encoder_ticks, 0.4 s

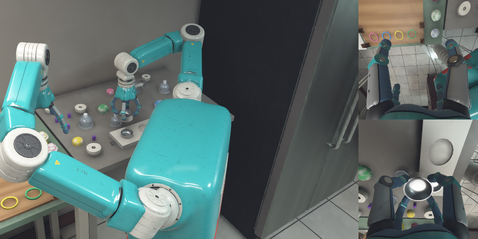R joints 91 105 -84 139 -76 79 133, 302 -367 85, -1 0 -100, -14 99 0, 54, tips 0 -33 123, 33 0 123, 0 34 123, -34 0 123. L joints 117 42 -67 85 -62 107 -15, 414 76 300, 0 0 -100, 0 -100 0, 126, tips 0 73 123, 73 0 123, 0 -73 123, -73 0 123. Torso joints 360. Base. Camera -93 957 1023, 11 -82 -57, -98 -20 10
3086,3239,1091,3626,1182,2949,3565,54,0,-33,123,33,0,123,0,34,123,-34,0,123,3384,2525,1291,3018,1345,3263,1882,126,0,73,123,73,0,123,0,-73,123,-73,0,123,360,0,0,2048

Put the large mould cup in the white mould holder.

3084,3239,1090,3621,1181,2944,3561,39,0,-21,120,17,0,118,0,16,118,-15,0,118,3382,2521,1288,3009,1342,3263,1876,126,0,73,123,73,0,123,0,-73,123,-73,0,123,360,-53,4,2013
